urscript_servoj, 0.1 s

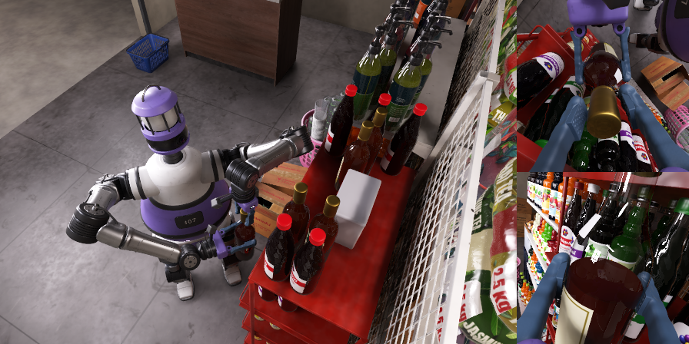R joints 129 4 -129 100 -95 -43 -144, 398 187 1282, -14 99 -1, 99 14 0, 72. L joints 144 32 -102 86 -45 110 -14, 398 181 1404, 0 0 -100, -95 -33 0, 37. Torso joints 319. Camera 928 51 2326, -58 19 -79, 30 95 1
servoj([2.2452, 0.0766, -2.2512, 1.7508, -1.6555, -0.7485, -2.5206]) # right
rq_move(71) # right
servoj([2.5163, 0.5639, -1.7840, 1.4943, -0.7917, 1.9254, -0.2498]) # left
rq_move(160) # left
set_torso([0.319])

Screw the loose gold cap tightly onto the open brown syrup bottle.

servoj([2.2397, 0.0698, -2.2572, 1.7174, -1.7239, -0.7905, -2.4521]) # right
rq_move(96) # right
servoj([2.5100, 0.5694, -1.7703, 1.5035, -0.7929, 1.9280, -0.6917]) # left
rq_move(255) # left
